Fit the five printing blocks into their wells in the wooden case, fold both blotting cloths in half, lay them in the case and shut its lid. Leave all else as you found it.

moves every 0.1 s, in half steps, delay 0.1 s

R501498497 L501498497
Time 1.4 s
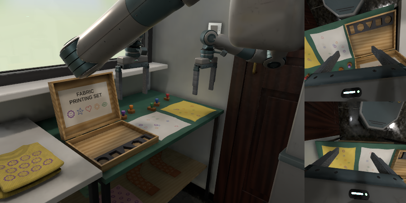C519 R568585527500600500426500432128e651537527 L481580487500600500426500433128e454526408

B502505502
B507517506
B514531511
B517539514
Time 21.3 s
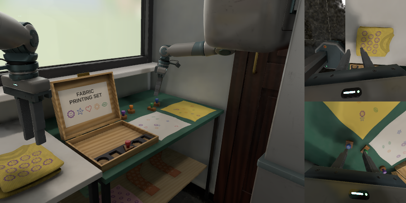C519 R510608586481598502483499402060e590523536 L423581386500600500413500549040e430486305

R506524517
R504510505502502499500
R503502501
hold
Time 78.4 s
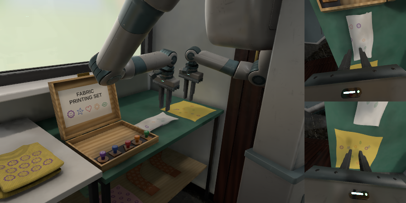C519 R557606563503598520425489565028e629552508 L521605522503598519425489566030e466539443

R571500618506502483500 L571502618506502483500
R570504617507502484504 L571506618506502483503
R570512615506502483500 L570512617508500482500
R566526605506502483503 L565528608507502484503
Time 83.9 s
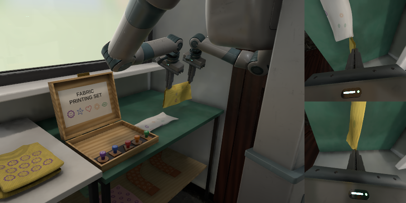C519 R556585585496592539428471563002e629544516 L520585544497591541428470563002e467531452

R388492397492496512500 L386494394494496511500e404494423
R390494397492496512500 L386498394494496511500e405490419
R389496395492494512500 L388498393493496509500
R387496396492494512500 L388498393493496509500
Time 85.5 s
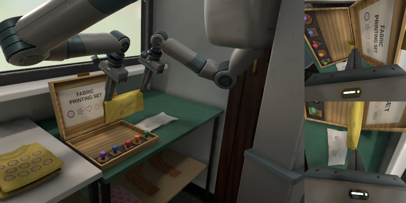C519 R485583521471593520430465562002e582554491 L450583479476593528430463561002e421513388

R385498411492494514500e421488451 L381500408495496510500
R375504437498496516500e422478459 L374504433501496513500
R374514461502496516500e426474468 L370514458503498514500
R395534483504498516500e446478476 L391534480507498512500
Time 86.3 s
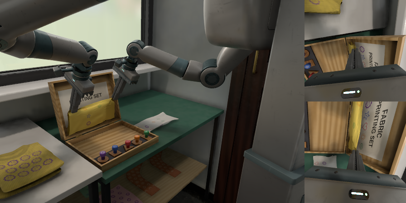C519 R458593506459590517432458560002e567552480 L422593464468590529432457559002e418505368

R579560438e571554462 L576560436
R584564434e577552460 L583564432
R583570436e579550461 L581570432
R578576440e576544458 L574576437
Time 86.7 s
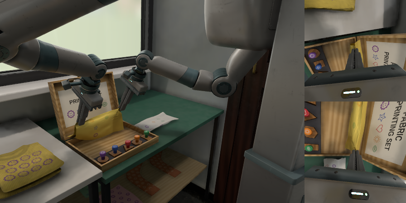C519 R469603496459590517432458560002e579560473 L433603454468590528432457560002e421511364

R572580447501500497500e570538458 L570580443
R565580452503502497500e561532459 L562580449
R557580459505502496500e551526461 L556580455
R547570467505504496500e539518468 L546570463
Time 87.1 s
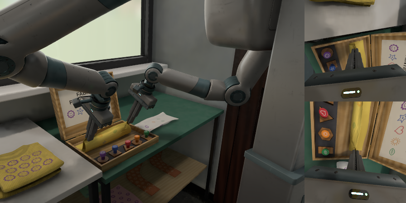C519 R479615487460590518432458560002e589566467 L443615445468590528432457560002e425517361

R540558476 L537558473
R527538487503502497500 L525536482
hold
R511508500
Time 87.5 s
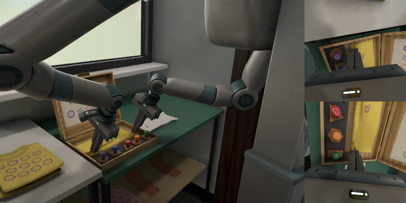C519 R483622484462590520432458560002e593568463 L447623442468590528432457560002e428522361

R507502502
hold
hold
R505500502500500500520 L503500501500500500520
hold
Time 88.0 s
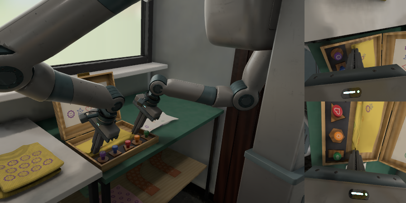C519 R483623484462590520432458560002e593568463 L447623442468591528432457560006e428522360

hold
hold
R504490500499500498500 L506490500497500497500
R509474496495500493500 L509474495493500494500
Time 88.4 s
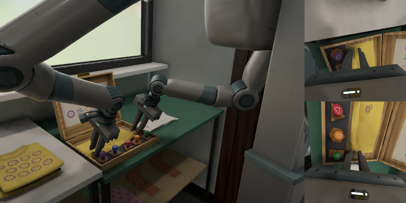C519 R483623484462591520432459560022e593568463 L447623442468591528432458560022e428522361

R516452496488500485500 L516452496488498485500
R525430497483502477500 L525430499481498479500
R540420515482502470500e452478538 L541420518479500474500e469462542
R561424541487504466500e460476552 L558422544477500474500
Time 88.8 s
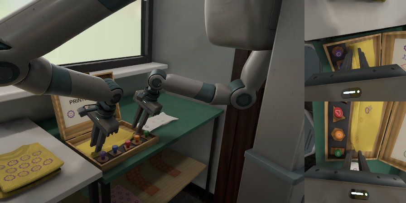C519 R486616484470594514429468563022e589566466 L450616441475594521429467562022e425517363

R576438569493502466503e480476565 L573436573480500476503
R589456588496502472500e502482568 L586454591482500481500
R595472596496502478500e526486567 L594472599485500484500
R597488598494502485500e544492565 L597488602489502489500
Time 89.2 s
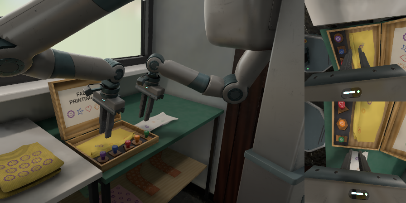C519 R497607494486598510426483565025e588563476 L460607452487599511425483564025e424520379

R597494596494500490505e553494561 L599496601493500492505
R597502596495500491500e561494558 L598502599493500494500
R599504595495500491503e563492557 L600504599495500493503
R597504598495500491500e563488557 L600504599495500493500
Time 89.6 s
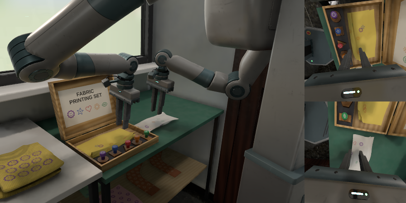C519 R512606509492599507425489566033e597562485 L475606468492599506425490565033e432529399

R597508598495500493503e562486555 L600508599495500493503
R595514596495500493500e561484552 L597514598493500494500
R588528590493500494500e554486546 L590528594493500494500
R576548582493500492500e543486539 L577546584495500491500
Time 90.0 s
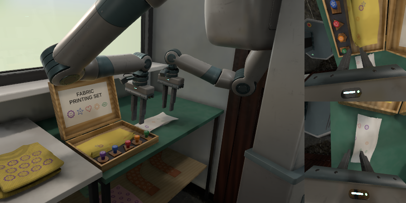C519 R526608524496600504425494566036e607560493 L490608484496600503425495566036e443535418

R562558566 L560558567495500493500
R542556548496500495500 L541556546498500494500
R526540529499500496500 L526542529
hold
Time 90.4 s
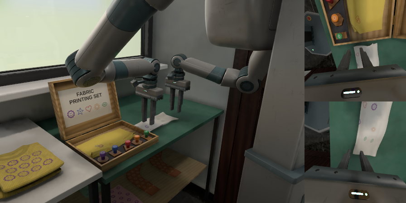C519 R536616535499600500425499566036e612559496 L500617495499600500425500566036e452539427

R506508504
hold
hold
L500498500500500500500
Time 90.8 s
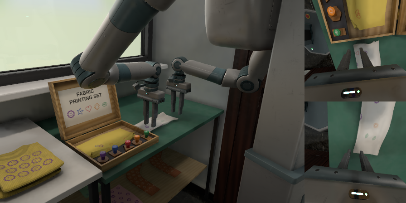C519 R537618536500600500425500566036e612559497 L501619496500600500425500566036e453539427

hold
hold
hold
L501498497
hold
R502498499
L502500499
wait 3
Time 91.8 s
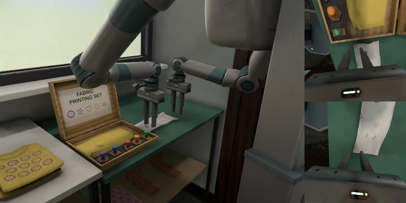C519 R537618536500600500425500566036e612559497 L501619496500600500425500566036e453539427

R501514497 L500510496
R501528497500498500500 L500524496500498500500
R502542495 L498536494
R500544496498496501500 L499540496500496500500
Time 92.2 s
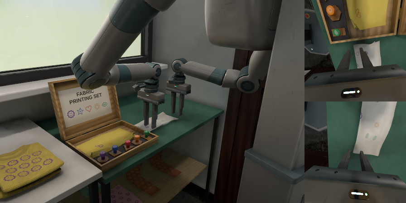C519 R537622536500600500424500565036e612559496 L501622496500600500424500565036e454540427

R500540496 L499538496
R501534497 L500534496
R501522497 L501524497
R501512497502500499478 L502514499502500499478
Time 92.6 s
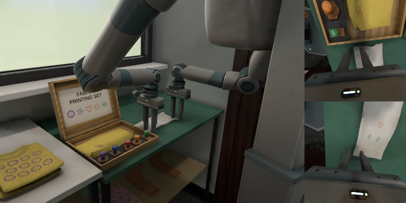C519 R537628536500600499424500564036e612560495 L501628495500600499423500564036e455542426

R499504498
R499504496500500500466 L502504499500500500477
R501504497
L498508494
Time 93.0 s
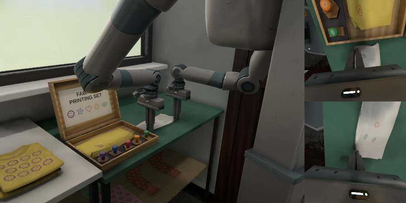C519 R537628536500600500424500564002e611560495 L501627496500600501423500564004e456542426

R503504501
hold
hold
R494486507503502501500 L490492497501502502500
R486466514507502506500 L482472505502502506500
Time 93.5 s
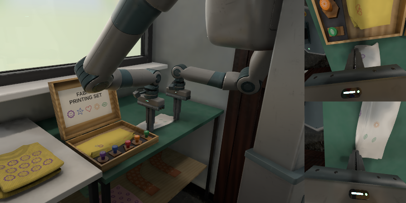C519 R537628536500600500424500564002e611560495 L501627496500600501424499564003e455542426

R471432524511504511500 L469440514507504512500
R458400531515504516500e496486523 L460408524511504517500
R449378530518502519500 L453380529516502520500
R446368527519502521500 L448368526517502521500
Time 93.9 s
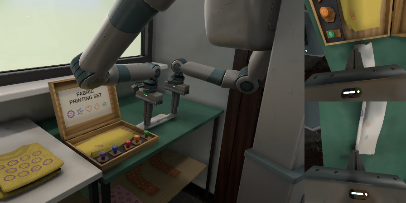C519 R531615540492599507425490566002e611559497 L495616500492600506425490566002e451538427

R443364524519500521500 L443364524519500521500
R438364517519500521500 L438364517519500521500
R426378498516500520500e459484516 L425378499516500520500e442440488
R413396475513500518500e446488506 L413396475513500518500e433442466
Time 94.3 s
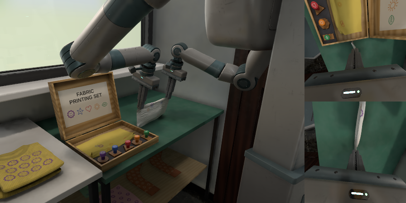C519 R521595544481597516427475564002e608557500 L486595503482597516427476564002e443529427

R401428448508498516500e432494490 L399428449509500514500e425448432
R393456428503498514500e422500474 L393456428508500510500e425456405
R389476412500498511500e417502463 L387478413e428458384
R388486408499498509500e415500458 L389488406504500505500e433456376
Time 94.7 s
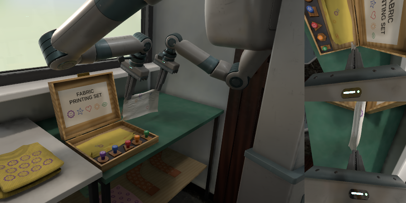C519 R505585534474595519429468563002e597556497 L469586494476595521429468563002e431522415

R389490406499496509500e416498455 L388492404
R390492407499496509500e416496453 L391492405501500504500
R391492407497496510500e417492452 L390490407501500504500
R390492407497498510500e417488452 L390490407504500505500
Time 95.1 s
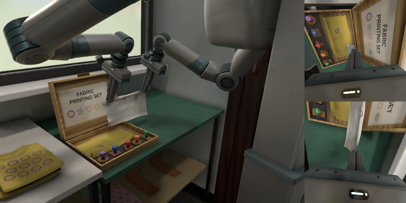C519 R487584520470594518429465562002e583556489 L451585479474594522430466562002e422514394

R388492414497498510500 L385492413504500505500
R381496424500498511500 L381496424505500507500
R375504447503496514500e421472468 L372504446507500508500
R375514469505496518500e434464495 L375516469509500512500
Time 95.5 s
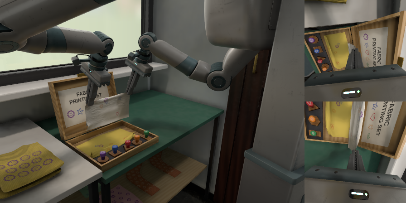C519 R468584507465592517430462561002e570553482 L432584466472593525431462561002e417504375

R401538489e458470508 L401538487508500510500
R438560496502498512500e482486505 L438558494505500509500
R485574489e509510490 L484572485
R520574475500500504500e531528480 L519574471
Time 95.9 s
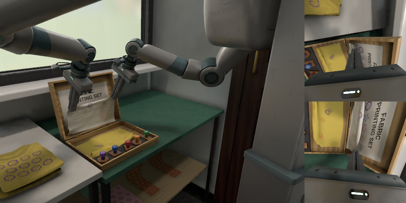C519 R455592505459590518432457559002e566550482 L419592465468591528432458560002e417503369

R553566454500500500500e549542471 L550564453500500500500
R571556439499500498500e562548466 L571556439499500498500
R580556431e570552460 L580554431
R582558430e574550459 L582556430
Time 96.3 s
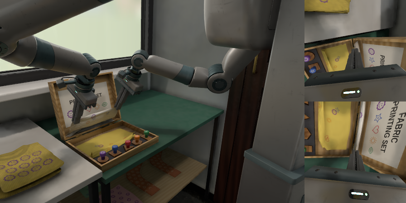C519 R464602497459590518432457559002e575557477 L428602456468591528432458560002e420508366

R578564436 L577560434
R571566440499500498500e565540445 L571564440
R562572450501502497500 L561570447
R554572456503502497500 L553572454
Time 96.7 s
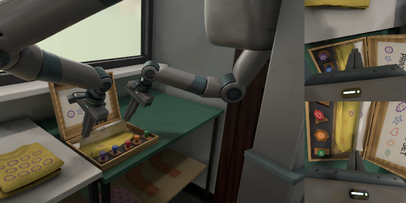C519 R475612488460590518432458560002e586564469 L439612447468591528432458560002e423514362

R542566465505504496500 L541564463
R533554474505502496500 L532552473
R521534483 L521532483
hold
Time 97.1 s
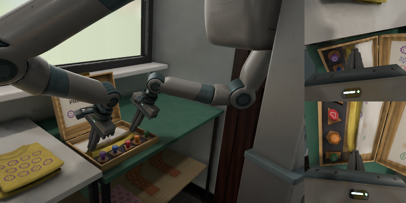C519 R481622483462590520432458560002e591567463 L445622442468591527432458560002e427519361

L505504496
R504500499
hold
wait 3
R504498500 L503498501
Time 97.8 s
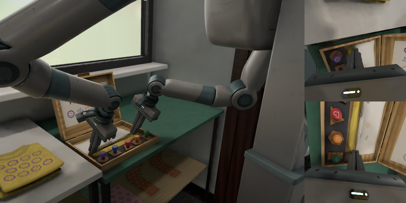C519 R481623483462590520432458560002e592567463 L445623441469591527432458560002e427519361

hold
hold
R503498501
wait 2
R503498501500500500520 L502498499500500500520
hold
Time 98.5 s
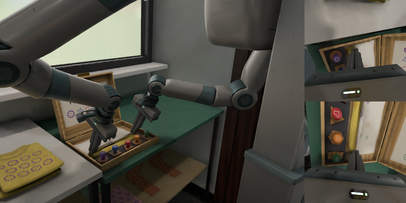C519 R482623483462590520432458560004e592567463 L445623441468591527432458560002e427520361

hold
hold
R503490497497500499500 L506488498497500497500
R508474493493500494500 L509472495493500492500
